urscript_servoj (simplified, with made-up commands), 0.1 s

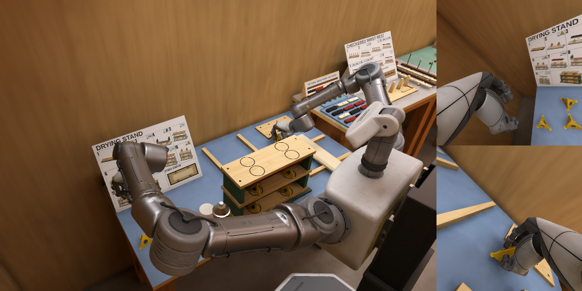R joints 88 76 -113 106 -149 41 -90, 636 -398 31, 17 -12 -98, 98 -6 18, 23, tips 15 31 134, 26 70 135, 6 69 135, -11 44 66. L joints 117 95 -114 99 -98 63 -123, 599 470 283, 0 -1 -100, -88 -48 0, 39, tips 14 -23 134, 26 -78 135, 7 -79 135, -10 -43 71. Torso joints 592. Base. Camera -141 785 1085, 57 -54 -62, -70 -72 -1
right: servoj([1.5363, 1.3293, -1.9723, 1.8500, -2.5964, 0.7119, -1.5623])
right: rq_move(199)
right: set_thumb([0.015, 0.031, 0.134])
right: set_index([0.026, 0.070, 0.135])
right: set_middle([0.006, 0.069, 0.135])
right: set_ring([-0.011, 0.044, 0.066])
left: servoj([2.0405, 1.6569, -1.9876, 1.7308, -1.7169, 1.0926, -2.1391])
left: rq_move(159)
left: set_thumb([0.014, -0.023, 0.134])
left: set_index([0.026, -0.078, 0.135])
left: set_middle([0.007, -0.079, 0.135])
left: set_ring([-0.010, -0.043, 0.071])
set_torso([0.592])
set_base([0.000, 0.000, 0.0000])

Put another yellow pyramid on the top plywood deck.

right: servoj([1.6392, 1.3847, -1.9975, 1.8783, -2.4739, 0.7075, -1.6683])
right: rq_move(236)
right: set_thumb([0.015, 0.036, 0.133])
right: set_index([0.026, 0.068, 0.135])
right: set_middle([0.006, 0.067, 0.135])
right: set_ring([-0.011, 0.045, 0.065])
left: servoj([2.0409, 1.6580, -1.9876, 1.7319, -1.7174, 1.0927, -2.1388])
left: set_middle([0.007, -0.078, 0.135])
set_base([0.000, 0.000, 0.0005])
